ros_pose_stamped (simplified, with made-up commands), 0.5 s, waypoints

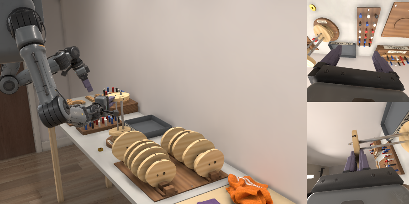R 404 35 250, 65 76 0, 0 0 -100, 13. L 336 300 260, 34 0 -94, 0 100 0, 94. Base. Camera 7 -1783 818, 30 90 -30, 94 -33 -4
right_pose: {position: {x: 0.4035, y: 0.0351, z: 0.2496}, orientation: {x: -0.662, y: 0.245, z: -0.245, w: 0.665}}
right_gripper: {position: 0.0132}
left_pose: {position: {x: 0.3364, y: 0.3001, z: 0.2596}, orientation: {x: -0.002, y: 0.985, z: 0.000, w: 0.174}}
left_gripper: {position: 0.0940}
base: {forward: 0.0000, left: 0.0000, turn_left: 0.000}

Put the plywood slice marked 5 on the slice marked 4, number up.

right_pose: {position: {x: 0.4037, y: 0.0352, z: 0.1475}, orientation: {x: -0.663, y: 0.247, z: -0.247, w: 0.662}}
right_gripper: {position: 0.0000}
left_pose: {position: {x: 0.3364, y: 0.3003, z: 0.2596}, orientation: {x: -0.002, y: 0.985, z: 0.000, w: 0.174}}
base: {forward: 0.0001, left: 0.0001, turn_left: 0.000}
